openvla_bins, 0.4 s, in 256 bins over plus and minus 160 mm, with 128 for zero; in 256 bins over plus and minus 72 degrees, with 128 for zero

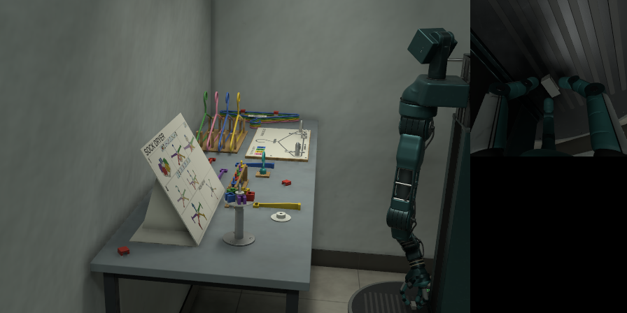R 736 597 2295, -1 95 31, -37 -29 88, 40, tips 0 -28 152, 24 14 152, -25 14 153. Base. Camera 1528, 1 -95 -30

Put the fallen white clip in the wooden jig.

128 131 129 128 128 128 58 128 132 128 124 126 128 133 125 128 128 128 128
